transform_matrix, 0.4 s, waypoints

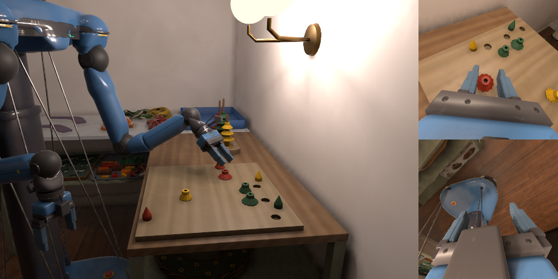R 202 -228 763, 0 0 -100, -8 -100 0, 94. L 625 171 888, 70 -31 -64, -41 -91 0, 42. Base. Camera 794 -829 1276, -22 93 -29, 97 23 1
right matrix: 0.996 -0.084 -0.003 0.202 -0.084 -0.996 -0.003 -0.228 -0.003 0.003 -1.000 0.763; gripper: 0.094
left matrix: 0.588 -0.408 0.699 0.625 -0.261 -0.913 -0.313 0.171 0.766 0.001 -0.643 0.888; gripper: 0.042
base: 0.000 0.000 0.000

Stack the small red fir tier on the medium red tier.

right matrix: 0.996 -0.084 -0.003 0.202 -0.084 -0.996 -0.003 -0.227 -0.003 0.003 -1.000 0.763
left matrix: 0.587 -0.408 0.699 0.625 -0.261 -0.913 -0.313 0.172 0.766 0.002 -0.643 0.861
